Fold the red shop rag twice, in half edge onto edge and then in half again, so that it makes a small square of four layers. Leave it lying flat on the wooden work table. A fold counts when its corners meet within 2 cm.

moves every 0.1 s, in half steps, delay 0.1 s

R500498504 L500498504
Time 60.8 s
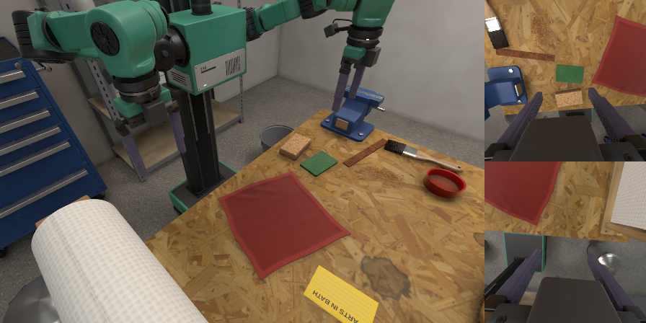C542 R460580337500600500431500428080e400532381 L567578390500600500431500428080e554530463

hold
R496500504500502500500
R492506503502506498500
R490510503502510496500
R487514505504512496500e490526497
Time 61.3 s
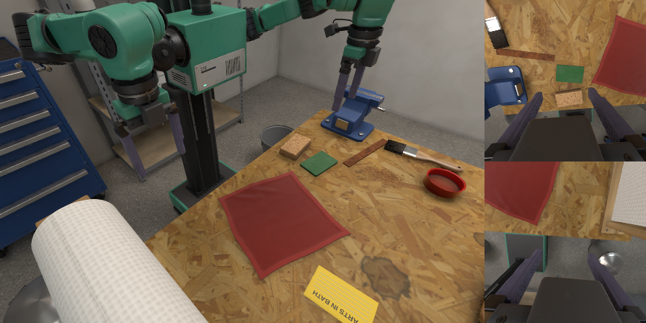C542 R459581337501600501429502430080e399533381 L567578390500600500431500428080e554530463

R489520509506514497500e488538495
R495526512507514495500e491542493
R503528514507512495500e495548489
R512530517508510497500e502552484
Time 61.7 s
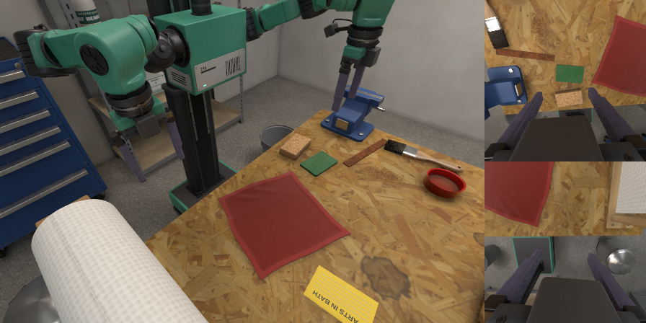C542 R457586339505600506422507438080e397539380 L567578390500600500431500428080e554530463

R524528521508508499500e512552477
R536526522506506499500e521546474
R544520522504502500500e527546475
R550514525500498502500e533538471 Le498502498
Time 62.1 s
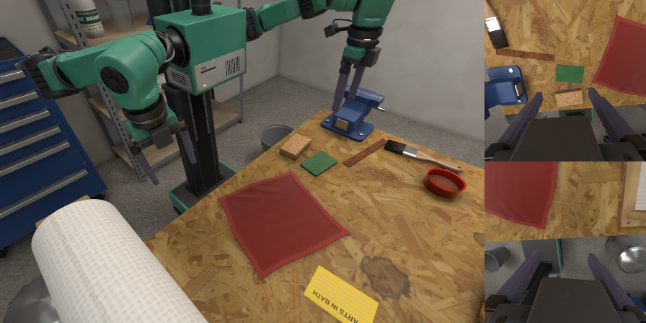C542 R463592342507599511419512442080e398549377 L567578390500600500431500428080e554530463

R552506523498496504500e539528470
R552498521493494505500e543514472 Le498498498
R548496521491494507500e541506476 Le496500498
R541490516489494507500e539502476
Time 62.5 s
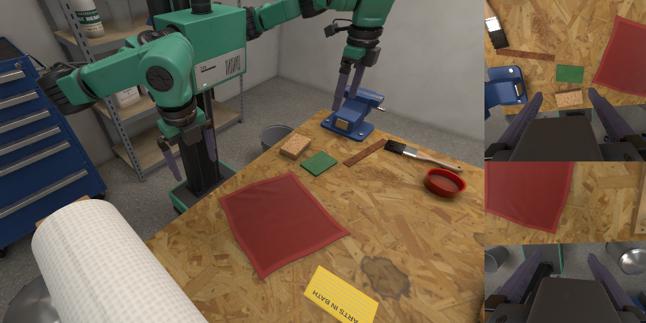C542 R474594347503600508421507439080e406555371 L567578390500600500431500428080e555530463

R533486513489496507500e534496481
R527486511489496505500e529490487 Le498498498
R521488508492498503500e525492490
R513492507494498503500e519496494
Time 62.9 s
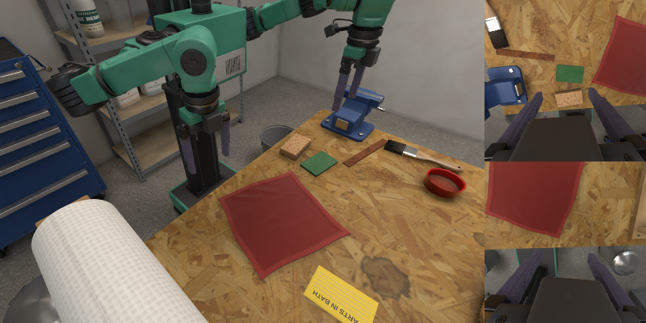C542 R481591349498600501423499437080e413554367 L567578390500600500431500428080e554529463

R508494505e510496497 Le500508496
R502498504498500500500
R500498502
hold
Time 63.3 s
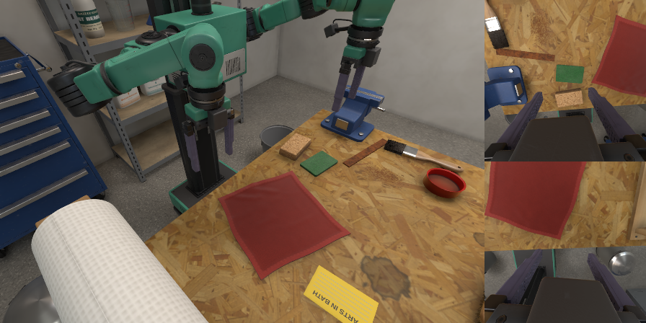C542 R483591349497600498423496436080e415553366 L567578390500600500431500428080e554530463

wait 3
R500496504
R499496506
hold
hold
